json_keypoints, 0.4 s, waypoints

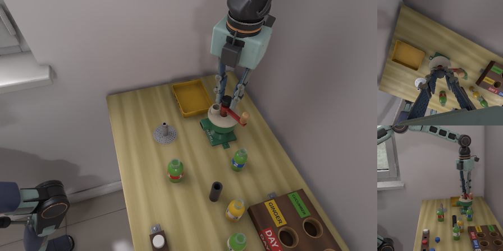R 689 -38 145, 0 -1 -100, 51 -86 1, 24. Camera 393 -346 571, 32 52 -79, 88 -48 4
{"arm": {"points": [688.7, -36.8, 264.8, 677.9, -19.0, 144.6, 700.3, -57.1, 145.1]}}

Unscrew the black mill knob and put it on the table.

{"arm": {"points": [689.1, -38.1, 264.8, 672.8, -36.0, 144.8, 705.4, -41.9, 144.9]}}
